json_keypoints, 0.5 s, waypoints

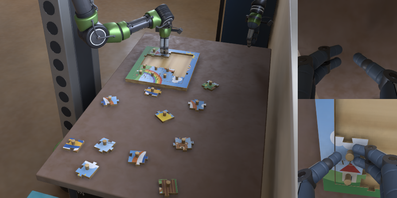R 267 233 38, -2 9 -100, 34 -94 -9, 18, tips 0 -18 146, 12 17 146, -12 17 146. L 642 422 81, 0 0 -100, -3 -100 0, 18, tips 0 18 146, 12 -17 147, -12 -17 147. Base. Camera 928 -1207 852, -38 72 -58, 89 46 0
{"right": {"points": [269.2, 222.7, 158.0, 260.7, 250.9, 40.1, 273.4, 215.8, 36.8], "thumb": [0.0, -18.0, 145.7], "index": [11.5, 16.5, 146.4], "middle": [-11.5, 16.7, 146.0]}, "left": {"points": [641.8, 422.3, 201.2, 641.3, 403.3, 81.2, 642.4, 441.1, 81.2], "thumb": [0.0, 18.1, 145.8], "index": [11.5, -16.7, 146.9], "middle": [-11.5, -16.9, 146.9]}, "base": [0.0, 0.0, 0.000]}

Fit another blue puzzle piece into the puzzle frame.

{"right": {"points": [277.7, 209.0, 186.3, 270.1, 237.3, 68.5, 281.7, 201.9, 65.1], "thumb": [0.0, -17.5, 145.6], "index": [11.5, 17.2, 146.4], "middle": [-11.5, 16.5, 146.0]}, "left": {"points": [641.3, 339.9, 198.5, 640.2, 329.2, 77.5, 664.8, 358.2, 80.7]}, "base": [0.2, 0.1, 0.000]}
